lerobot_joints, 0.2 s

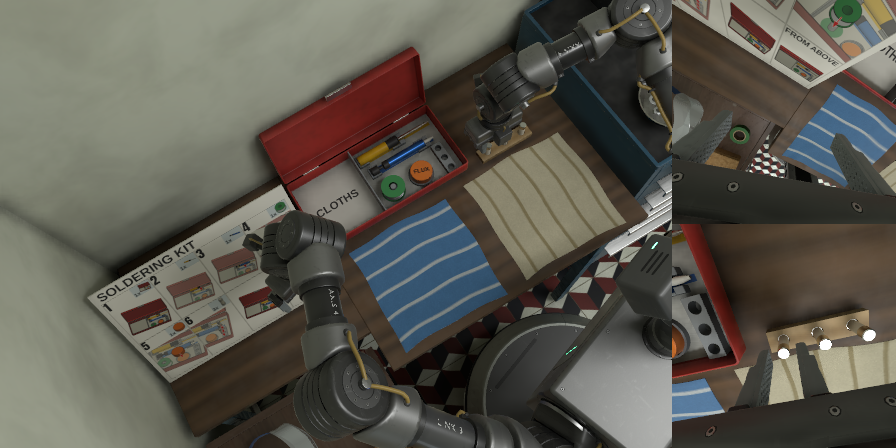R joints 114 28 -116 106 -71 17 4, 519 -223 62, 0 0 -100, -32 -95 0, 27. L joints 135 23 -131 85 -74 42 142, 568 280 224, 0 0 -100, 0 -100 0, 110. Torso joints 655. Base. Camera 205 370 1428, 31 -16 -94, -74 -66 -13
{"right_j1.pos": 114.1, "right_j2.pos": 28.3, "right_j3.pos": -116.0, "right_j4.pos": 105.5, "right_j5.pos": -71.1, "right_j6.pos": 16.6, "right_j7.pos": 3.5, "right_grip.pos": 25, "left_j1.pos": 134.6, "left_j2.pos": 23.0, "left_j3.pos": -131.1, "left_j4.pos": 84.6, "left_j5.pos": -74.4, "left_j6.pos": 41.9, "left_j7.pos": 142.4, "left_grip.pos": 100, "t1.pos": 654.7, "forward.pos": 0.0, "left.pos": 0.0, "turn_left.pos": 0.0}

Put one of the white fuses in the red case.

{"right_j1.pos": 112.6, "right_j2.pos": 28.5, "right_j3.pos": -116.4, "right_j4.pos": 105.6, "right_j5.pos": -70.4, "right_j6.pos": 14.9, "right_j7.pos": 3.6, "right_grip.pos": 25, "left_j1.pos": 134.6, "left_j2.pos": 23.0, "left_j3.pos": -131.1, "left_j4.pos": 84.7, "left_j5.pos": -74.4, "left_j6.pos": 41.9, "left_j7.pos": 142.4, "left_grip.pos": 100, "t1.pos": 654.7, "forward.pos": 0.0, "left.pos": 0.0, "turn_left.pos": 0.0}
